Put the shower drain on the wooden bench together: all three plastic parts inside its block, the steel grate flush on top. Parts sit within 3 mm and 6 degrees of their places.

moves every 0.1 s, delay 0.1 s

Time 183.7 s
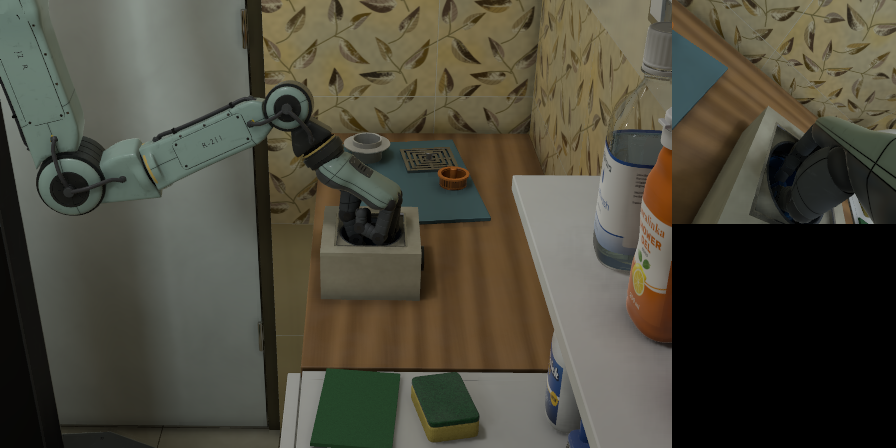C528 R514683583499599488598498478000t521543648i523568650m507549576r486548569e402651584

hold
Rt500497500i499503500m500499501r500498501
Rt500496500
Rt500495500i499503500
Rt500497500i499503500
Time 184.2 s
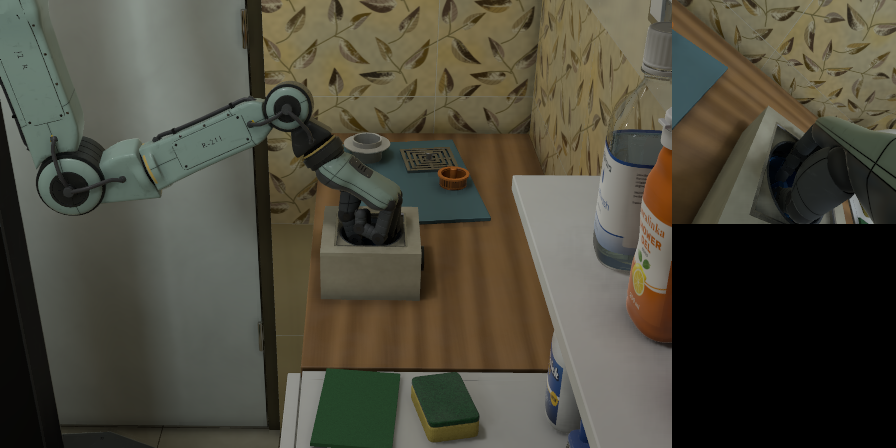C528 R514683583499599488598498478000t521541648i523570650m507549577r486546570e402651584

Rt501500500i500503500
Rt500503500i500503500
Rt501504501i501504501
Rt501505500i501505501
Rt500502500i501505501
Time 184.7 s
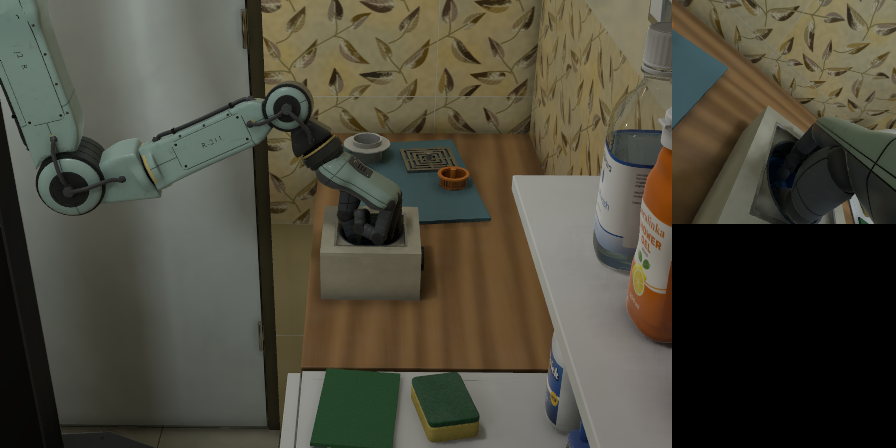C528 R514683583499599488598498478000t521541648i523573650m507548577r486546570e402651584

Rt500500499
Rt499497499i500502500
Rt499496500i499500500
R501499501t498495501i498499499m501504512r500501507
R501493500t498491501i497503499
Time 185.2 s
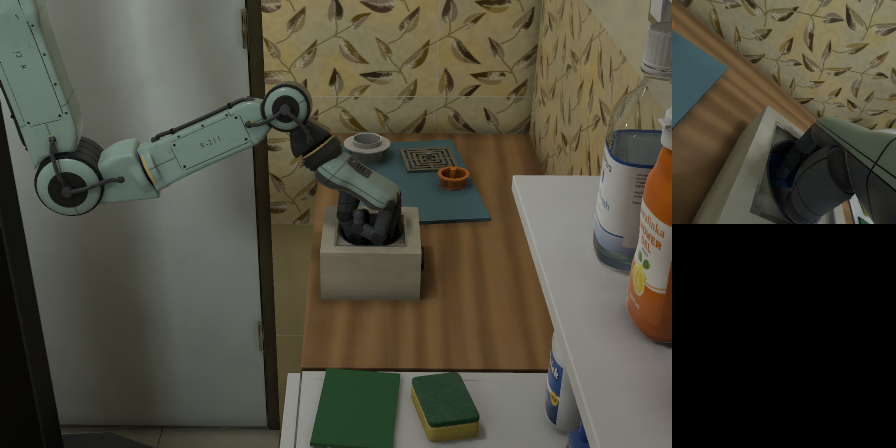C528 R514683583500599488598497478000t521542648i523575651m507548577r486546570e402651584

R500484500t498491501i497504499
R500473500t499495500m500501502r500502504
R500467500t500499500i500501500m500500501
R500468500t501501500
R500473500
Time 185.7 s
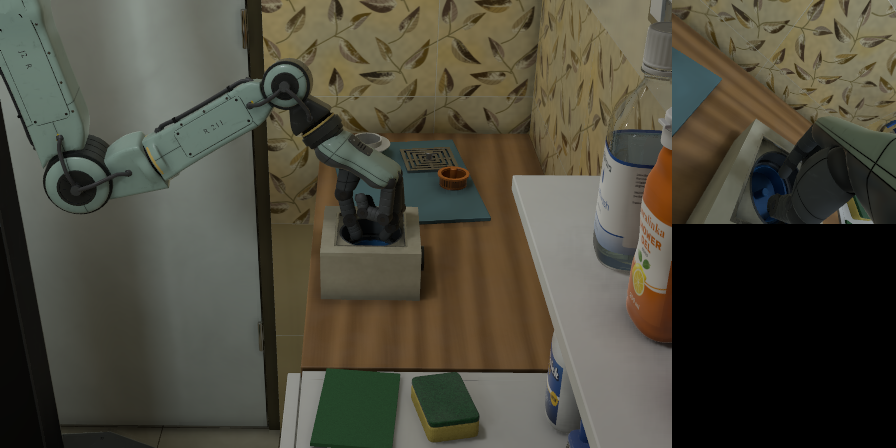C528 R514673583500599488598497478013t519533649i520578650m508552589r486548579e405650584

R501480500
R500487500t500501500
R500493500
hold
hold
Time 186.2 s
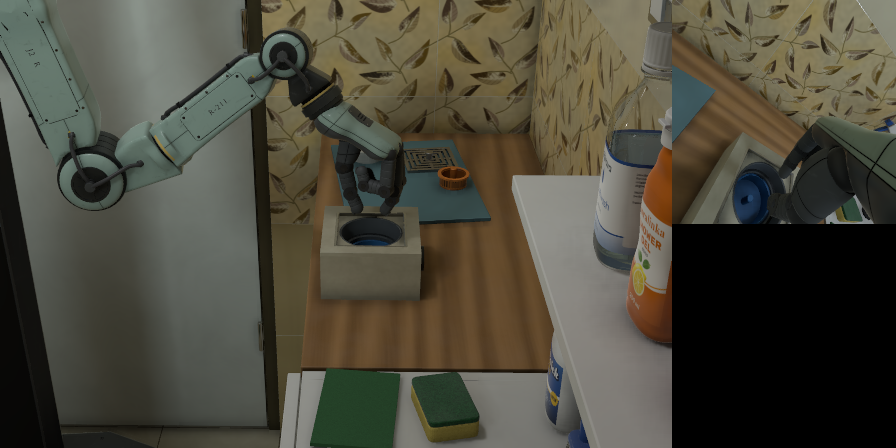C528 R514663583500599488598498478011t520534649i521578650m508552589r486548580e410649585

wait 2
Rt500495501i500507502m499500505
Rt499481503i500521503m498506526
Rt500467502i503534502m498532551
Rt501464499i507534499m500556551
Rt501470496i507524497m502565532
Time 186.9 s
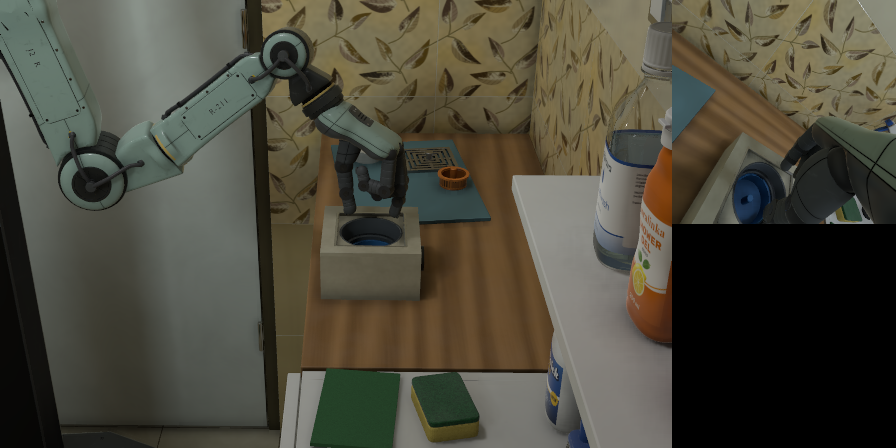C528 R514663583499599488598498478043t519517652i521599653m506558618r486548580e410649585

Ri507513497m502540511
Rm501522501
hold
R499500502t500501500i501497500m500500499
R498500511500499500500t500505501i500494500m500493499
